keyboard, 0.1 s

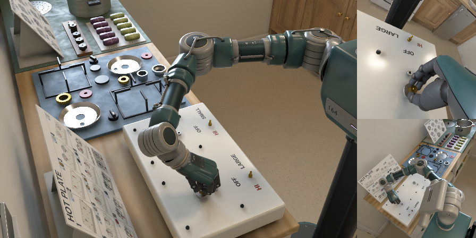R 47 803 662, 0 100 1, 100 0 2, 10, tips 15 34 125, 24 60 126, 6 59 126, -10 40 66, -21 39 60. Base. Camera 1767, -1 65 76, 100 2 0

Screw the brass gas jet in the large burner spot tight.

> e1 x10 thumb 0 3 -2 index 0 -4 -1 middle 0 -2 -1
